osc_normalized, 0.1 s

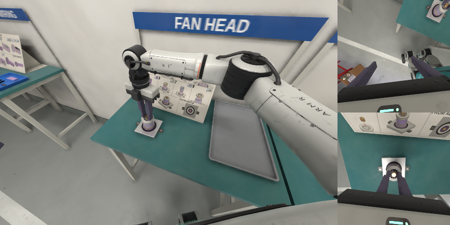R 525 23 889, 0 0 -100, -64 -77 0, 26. L 304 356 1085, 0 0 -100, 0 -100 0, 128. Base. Head -10 45. Camera 150 -14 1272, 70 -12 -71, -17 -99 0

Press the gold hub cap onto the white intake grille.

[0.000, 0.000, 0.000, 0.000, 0.000, 0.000, 0.52, 0.000, 0.000, 0.000, 0.000, 0.000, 0.000, -1.00, 0.000, 0.000, 0.000, 0.000, 0.000]
